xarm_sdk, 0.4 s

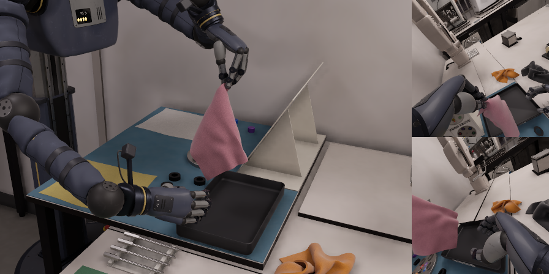R 623 -188 114, -17 91 -37, 98 18 0, 42, tips 15 18 124, 21 75 125, 4 75 125, -13 76 122, -28 78 109. L 608 -30 334, 4 -17 -98, -98 -19 0, 0, tips 14 -41 126, 22 -53 126, 4 -47 126, -13 -47 121, -28 -49 109. Base. Camera 1152 -938 670, -50 76 -41, 83 56 2
right.set_servo_cartesian([623.0, -188.1, 113.6, 179.8, -68.1, 100.7])
right.set_gripper_position(370)
right.move_thumb(14.8, 18.2, 124.5)
right.move_index(20.9, 74.9, 125.1)
right.move_middle(4.2, 75.2, 125.0)
right.move_ring(-12.5, 75.9, 121.7)
right.move_little(-27.8, 77.9, 108.8)
left.set_servo_cartesian([607.6, -29.8, 334.2, -179.7, -10.0, -79.4])
left.set_gripper_position(0)
left.move_thumb(14.1, -41.1, 125.9)
left.move_index(21.7, -52.7, 126.4)
left.move_middle(3.6, -47.0, 125.6)
left.move_ring(-12.5, -47.3, 121.2)
left.move_little(-27.9, -48.5, 108.8)
base.move(0.0, 0.0, 0.0)

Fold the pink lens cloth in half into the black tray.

right.set_servo_cartesian([621.5, -186.2, 113.6, 179.2, -68.6, 100.7])
right.set_gripper_position(414)
right.move_thumb(14.8, 16.2, 124.5)
right.move_index(21.0, 77.9, 125.1)
right.move_middle(4.2, 78.2, 124.9)
right.move_ring(-12.5, 77.9, 121.7)
right.move_little(-27.8, 79.9, 108.8)
left.set_servo_cartesian([605.8, -28.5, 335.6, -179.8, -10.0, -77.5])
left.move_thumb(15.6, -56.9, 121.1)
left.move_index(20.1, -40.6, 122.4)
left.move_middle(3.9, -44.4, 124.3)
left.move_ring(-12.5, -47.5, 121.6)
left.move_little(-27.8, -48.4, 108.7)
base.move(0.1, 0.0, 0.0)
